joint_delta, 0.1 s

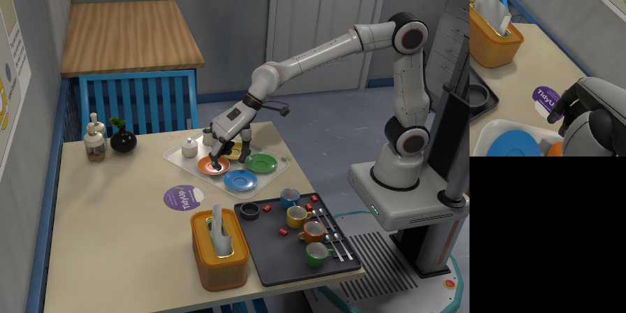R joints 10 8 107 19 39 -57, 657 -29 835, 2 -1 -100, 96 29 1, 40, tips 20 24 171, 21 110 171, 9 62 105, -14 57 91, -30 56 84. Torso joints 299. Base. Camera 950 1082 1655, -22 -79 -57, -97 25 3

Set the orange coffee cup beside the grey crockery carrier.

R455458550502489518499t501499500i500500500m500500500r500500503l500500500
